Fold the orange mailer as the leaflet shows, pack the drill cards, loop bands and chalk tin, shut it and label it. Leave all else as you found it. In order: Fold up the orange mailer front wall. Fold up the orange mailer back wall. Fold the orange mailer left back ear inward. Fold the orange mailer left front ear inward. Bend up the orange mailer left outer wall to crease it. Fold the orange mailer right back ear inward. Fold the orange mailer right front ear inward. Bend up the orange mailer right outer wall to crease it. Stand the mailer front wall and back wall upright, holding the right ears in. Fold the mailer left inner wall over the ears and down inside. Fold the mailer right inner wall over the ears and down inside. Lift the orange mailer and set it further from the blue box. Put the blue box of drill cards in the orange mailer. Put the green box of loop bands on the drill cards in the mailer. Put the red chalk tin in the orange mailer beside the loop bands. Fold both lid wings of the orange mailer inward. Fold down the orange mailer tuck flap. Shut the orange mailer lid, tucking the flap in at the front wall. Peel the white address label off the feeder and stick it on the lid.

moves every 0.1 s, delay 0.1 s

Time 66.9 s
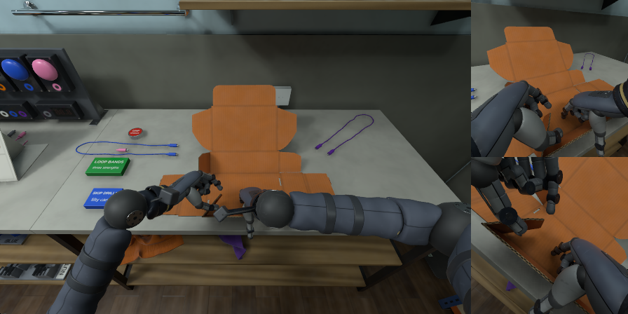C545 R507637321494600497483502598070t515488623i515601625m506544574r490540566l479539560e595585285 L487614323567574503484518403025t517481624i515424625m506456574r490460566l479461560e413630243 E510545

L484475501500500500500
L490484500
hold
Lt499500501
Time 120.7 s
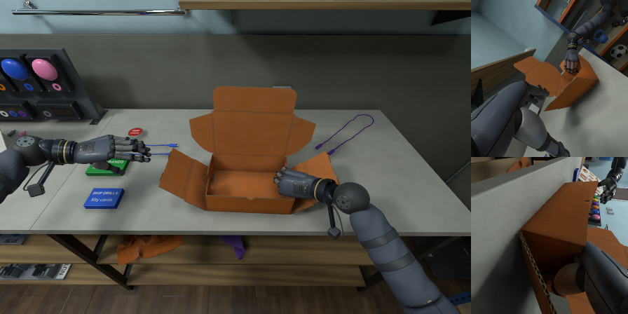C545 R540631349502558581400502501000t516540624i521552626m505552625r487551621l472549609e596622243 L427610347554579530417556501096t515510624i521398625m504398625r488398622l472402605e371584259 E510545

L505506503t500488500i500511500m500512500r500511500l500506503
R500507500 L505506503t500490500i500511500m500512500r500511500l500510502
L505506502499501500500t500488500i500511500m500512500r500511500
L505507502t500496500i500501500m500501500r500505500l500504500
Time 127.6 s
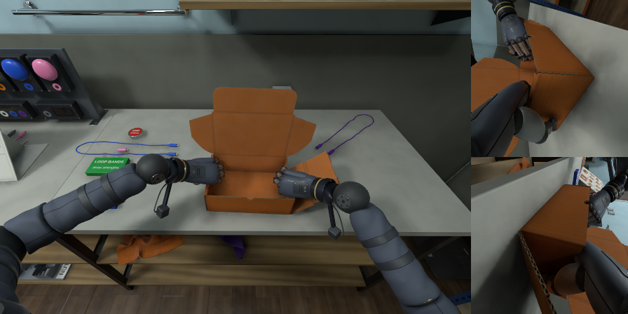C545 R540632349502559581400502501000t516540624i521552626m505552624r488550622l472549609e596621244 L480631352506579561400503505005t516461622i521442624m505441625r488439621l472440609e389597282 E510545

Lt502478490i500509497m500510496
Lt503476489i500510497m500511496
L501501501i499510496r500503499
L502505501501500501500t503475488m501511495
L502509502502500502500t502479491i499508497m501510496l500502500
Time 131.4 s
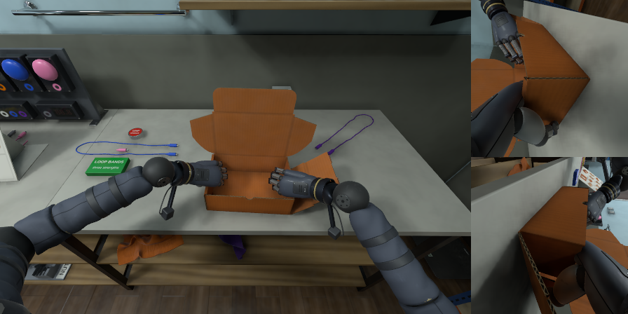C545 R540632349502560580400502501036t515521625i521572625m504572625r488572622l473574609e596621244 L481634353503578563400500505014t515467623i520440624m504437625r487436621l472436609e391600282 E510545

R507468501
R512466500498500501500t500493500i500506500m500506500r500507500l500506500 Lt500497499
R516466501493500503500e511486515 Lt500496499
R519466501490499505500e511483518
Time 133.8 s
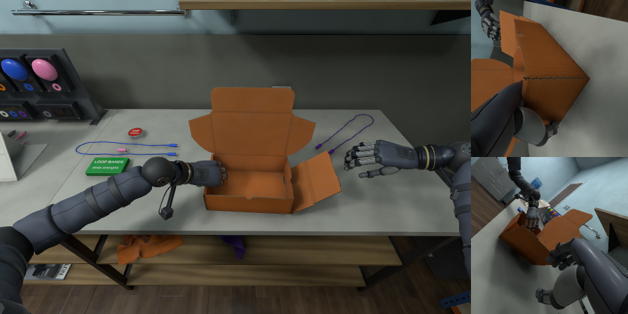C545 R587614343450581531416446508048t515515624i521578625m504578625r488579622l473580609e609603257 L481634353504578563400500506013t515466622i520440624m504437625r487436621l472436609e390599282 E510545

R471501501
R464490503 Lt500495498
R462485503
R462486503500500500500
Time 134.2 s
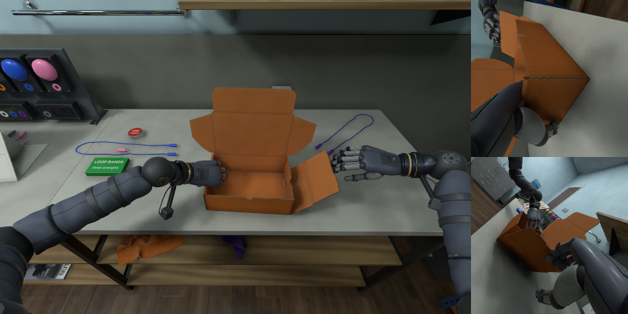C545 R576615343449579534417444506048t515515624i521578625m504577625r488579622l473580609e606608255 L481634353504578563400500506013t515466622i520440624m504437625r487436621l472436609e390599282 E510545

R460492504m500500501
R458497504
R458497504500500499500 Lt501494499
R460502503
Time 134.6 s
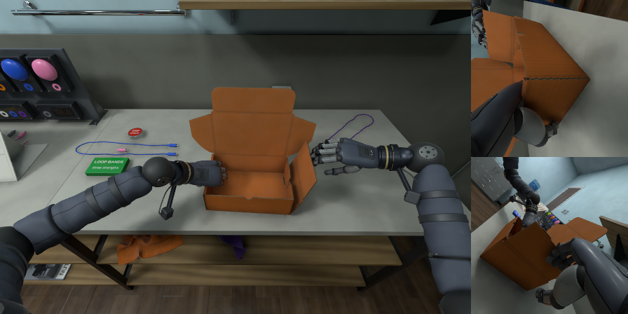C545 R559610344449579535417444506048t515515624i521578625m504578626r488579622l473580609e601612256 L481634353504578563400500506013t515466622i520440624m504437625r487436621l472436609e390599282 E510545

R462509503501500499500m501500500
R467519501503502500500
R474530498505504502500
R482529499507505498500i501504501
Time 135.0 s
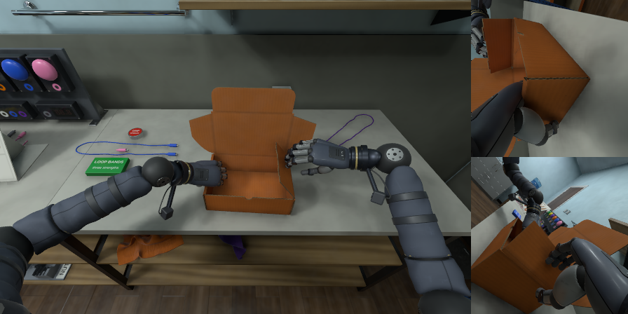C545 R545612345450579536417445505047t515515624i521575625m504578626r488579622l473580609e594616257 L481634353504578563400500506012t515465622i520440624m504437625r487436621l472436609e390599282 E510545

R489519502507504490500i501504501m499500500
R494511504506503484500
R496509505505503482500
R496509505503503481500 Lt500495498
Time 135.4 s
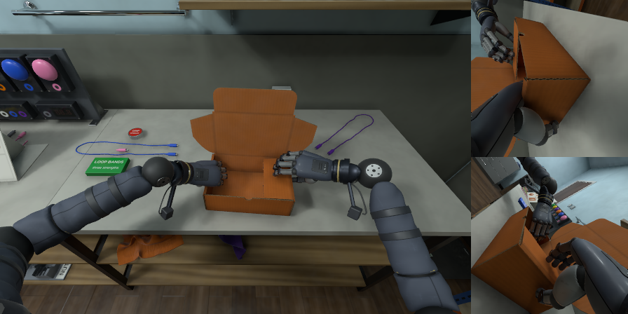C545 R538621346462579547411454505049t515515624i521580626m504578626r488579622l473580609e592620253 L481634353504578563400500506012t515465622i520440624m504437625r487436621l472436609e390599282 E510545

R496509504502502481500
R496509504502501481500i500498500
R497510504501500481500i500497500
R497510504501500481500
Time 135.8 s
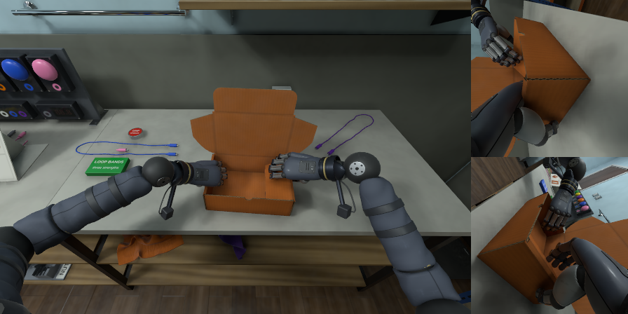C545 R537625347486585552402480507049t515515624i521580626m504578626r488579622l473580609e594617256 L481634353503578563400500506012t515466622i520440624m504437625r487436621l472436609e390599282 E510545

R497511504501500481500 Lt501495498
R499509503501500486500t500509500i500500499m500491500r500491500l500491500
R502505502501500495500t500512500m500487500r500488500l500487500
R504503502502500501500t500501500m500487500r500487500l500488500
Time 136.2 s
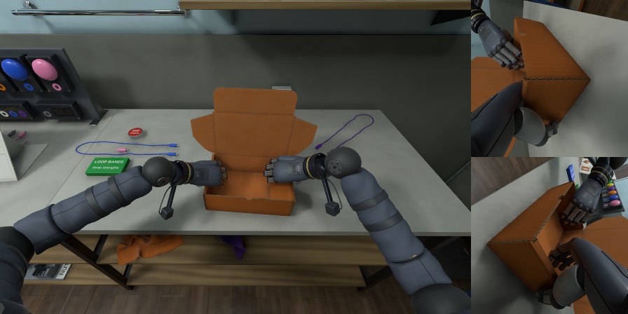C545 R537629348508585553400506507046t515517624i521579625m504576626r488576622l473578609e593614261 L481634353503578563400500506012t515465622i520440624m504437625r487436621l472436609e391599282 E510545

R504503502503500502500t501506499i500496500m501498498r500499500l499500500
R504503501503500502500t502523494i500488499m501497497l500504500
R505503501502500502500t504537487i500480497m501493496
R504503501502500503500t504536485i499480496m500488496
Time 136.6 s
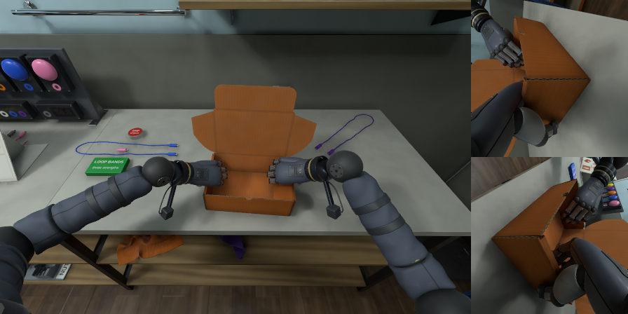C545 R539630349507583556400504507033t515525624i521575625m504569625r488569622l472571609e594615259 L481634353504578563400500506012t515466622i520440624m504437625r487436621l472436609e391599282 E510545

R502502501502500503500t504533486i499481495m500486496r500499500l500498500
R499501500502500503500i500487496m500487497r500493500l500493500
R499501500503500503500i500489496m500489497r500491500l500491500 Lt501493498
R501502501503499503500t504526487i500488496m501488496r500492499l500492500
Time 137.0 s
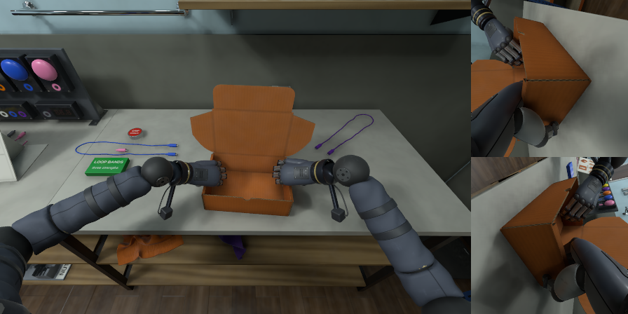C545 R541631349505581559400500508004t515540620i521559623m504559623r488568622l473569609e596616256 L481635353504578563400500506014t515467622i520440624m504437625r487436621l472436609e390599282 E510545

R502503501502499502500t504527486i499487495m501487495r500495499l500495500 Lt501492498
R502503501501500502500i499486495m501486495r500497500l500497500
Rt505527486i499485494m500484493r501494498l500498500
Rt505528486i500484494m500483493r501493497l500498500
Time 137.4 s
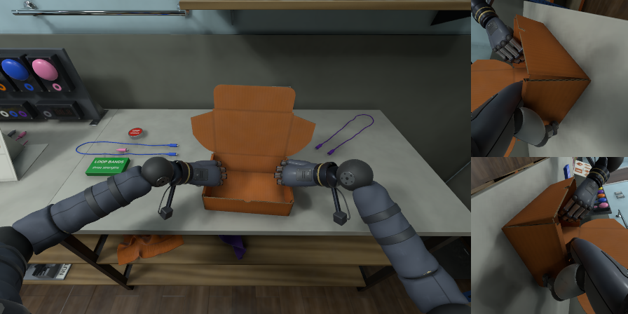C545 R542631349501579562400497506003t515541621i520559623m505559624r487561622l472561609e597616253 L481635354504578563400500506013t515466622i520440624m504437625r487436621l472436609e390599282 E510545

Lt502492498
Rt505529485l501497499
R502504502
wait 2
R501508501501502499500t504523489i499489495m501490496r500496498l500499500
R500512500502502498500t503517493i499492497m500492497r500497499
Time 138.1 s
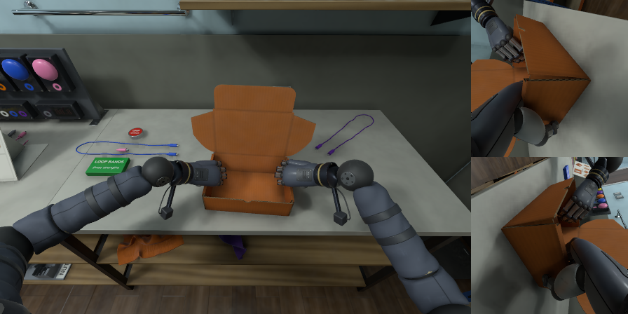C545 R542630349501579562400497506003t515541621i522559623m504558625r488559621l473559609e597616253 L481635354503577563400500506013t515466622i520440624m504437625r487436621l472436609e391599282 E510545

R500515498501502498500t503513496i499494498m500493498l501499500
R499518498500502498500t503511497i499495499m500492497 Lt502492498
R500519499t504512496i500497499m501494498r500498500l500499500
R501515500499501499500t503509497i500498499m501496498r500499500
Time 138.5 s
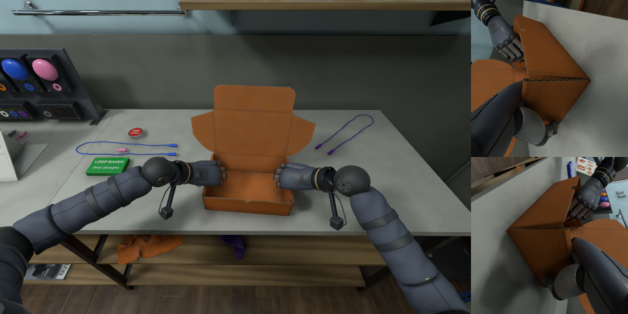C545 R542632349504576564400499508005t513539622i521559623m503559625r488559621l473559609e596618251 L481635354504577563400500506013t515466622i520440624m504437625r487436621l472436609e391599282 E510545

R501517500t501504499i500499500m500499500r500501500
R501518500t501499500i500501500m499501500r500501500l500502500 Lt502492497
R501518500i500502500m499502500r500502500l501503500
R502518501i500501500m500501500r500501500l501501500
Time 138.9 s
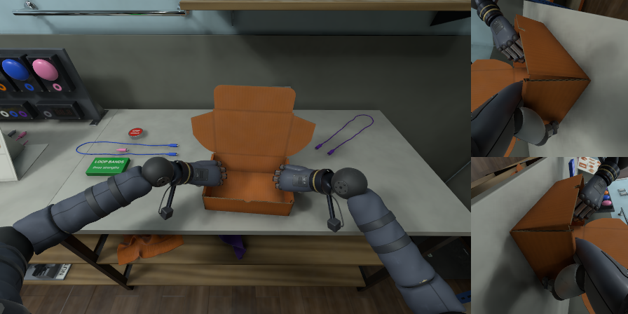C545 R542634349506577564400499510007t512537623i521559624m504559625r487559621l472559609e596618251 L481635354503577563400500506013t515466622i520440624m504437625r487436621l472436609e391599283 E510545

R502519501t501500499i500502500m500502500r500502500l500502500
R502520501t501499499i500502500m500503500r500503500l500503500
Ri500499500
R503517501i500497500
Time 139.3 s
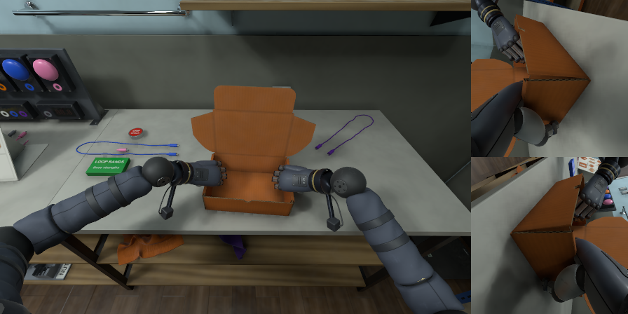C545 R541635349506578562401499510011t512535623i521561623m503561625r487561621l473562609e596618252 L481635354503577563400500505013t515466622i520440624m504437625r487436621l472436609e391599283 E510545

R503511502
R503505502
R503504502
hold
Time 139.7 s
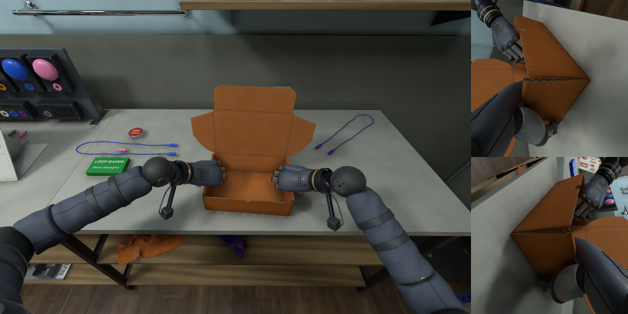C545 R541635348506579561400500510012t513534622i521559624m503563625r487563621l473564609e596618252 L481634354503577563400500505013t515466622i520440624m504437625r487436621l472436609e391599282 E510545

R502505501
hold
Rt502498502i500505502m501496500r500496500l500496500 L501505500t501501501i501500501m500505500r500503501l501505500
R502503501t502499502m501495500r500495500l500495500 L501502500t500505502i501501501r500504501l501506500
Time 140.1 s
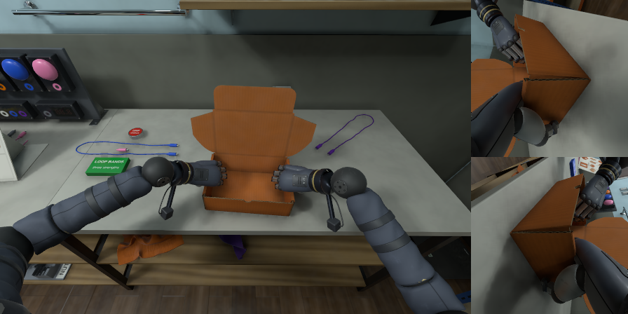C545 R541634348506578563400500510012t513534622i521559624m503563625r487563621l473564609e596618251 L481634354503577563400500505013t515466622i520440624m504437625r487436621l472436609e391599282 E510545

R502500501m501495500r500495500l500495500 L500499500t500505502i500502501m500506500r500505500l501506500
Rt500503501m500495500r500495500l500495500 L500499501i500503500m500506499r500506500l500506500
Ri500501500m500500499r500495500l500495500 Li500504500m500506499r500506500l500505500
Rt500504500r500500499l500495500 Li500505500m500501500r500505500
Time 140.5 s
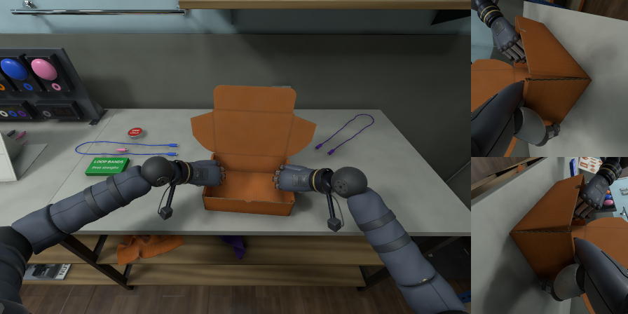C545 R541634348506577563400500510012t515534624i521564626m504558626r487558622l473558609e596618251 L481634353504577563400500506014t515471624i521441625m504443626r487442622l472444610e390599282 E510545

R502499500t500501500i500498500m500498500r500499499l500500499 L499499500i500504500r500505500l500501499
R502492500t501506498i500496499m500496500l500500499 L499491500i500505500r500501499
R501482501t501511496i500494498m500495499 L499482500t500496499i500501499m500502499r501502499l500501500
R501477501t501512496i500494498m500495498 L499477500t500492498i500503498m500503499r501503499
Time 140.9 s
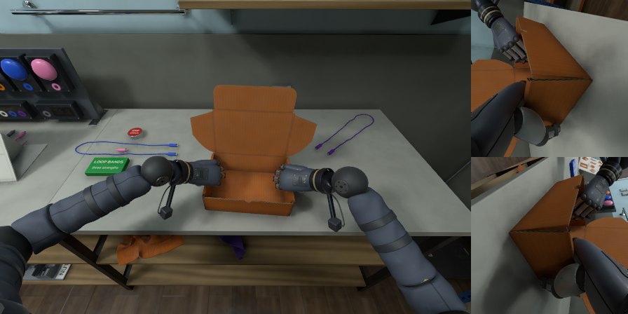C545 R541633348506577563400500509009t515536624i521562625m504558626r487558622l472557609e596618251 L481632353504577564400500506011t515471624i521446626m504444626r487446622l472446609e390598282 E510545

R501477500r501497499 L499478500t501488497i499504498m500504499r500502499l501501500
R501486500m500494497 L499487500t501488497i499506498m500503499r500503499l501502499
L499496500m500504498
Li500507498m500505498l500502499
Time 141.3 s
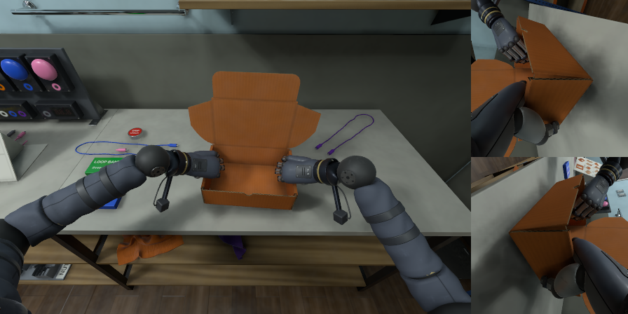C545 R541624348506577564400500509006t515537624i521558624m504558626r488558622l472557609e598615254 L481624353504577564400500507006t515467624i521446625m504446625r487446622l473446610e389596284 E510545

Lt501489497r501504498
Ll500501500 B501500500
B510500500
R501500500 L499500501 B525500500
